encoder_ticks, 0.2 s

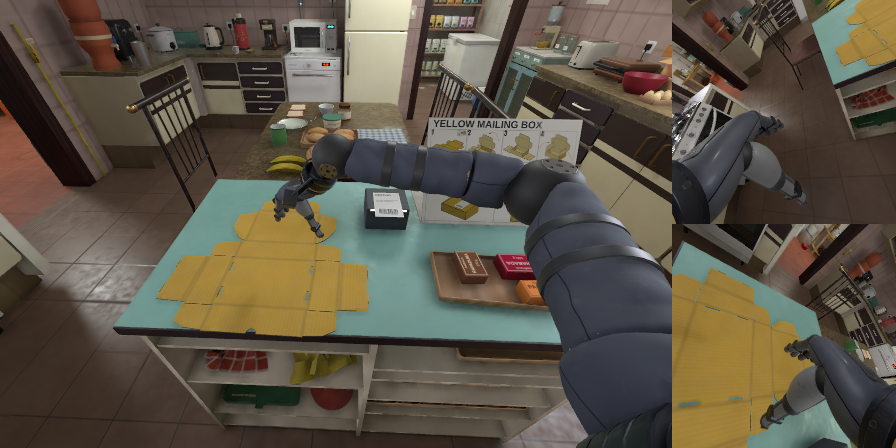R joints 91 37 -89 92 73 -59 20, 620 -102 128, 5 -9 -99, 78 62 -2, 96, tips 15 -12 123, 21 106 124, 4 106 125, -13 107 122, -28 104 102. L joints -33 61 68 121 81 -91 4, 349 504 186, 1 -2 -100, -100 1 -1, 96, tips 15 12 123, 21 -106 124, 4 -106 125, -13 -107 122, -28 -104 102. Torso joints 654. Base. Head -19 40. Camera 130 -27 535, 73 -25 -64, -32 -95 0
3083,2465,1030,3100,2882,1381,2279,96,15,-12,123,21,106,124,4,106,125,-13,107,122,-28,104,102,1673,2744,2824,3421,2968,1012,2090,96,15,12,123,21,-106,124,4,-106,125,-13,-107,122,-28,-104,102,654,0,0,2048,1835,2501

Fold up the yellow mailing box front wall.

3083,2465,1030,3100,2881,1382,2279,96,15,-12,123,21,106,124,4,106,125,-13,107,122,-28,104,102,1714,2727,2784,3400,2967,1020,2065,96,15,12,123,21,-106,124,4,-106,125,-13,-107,122,-28,-104,102,655,0,0,2048,1836,2501
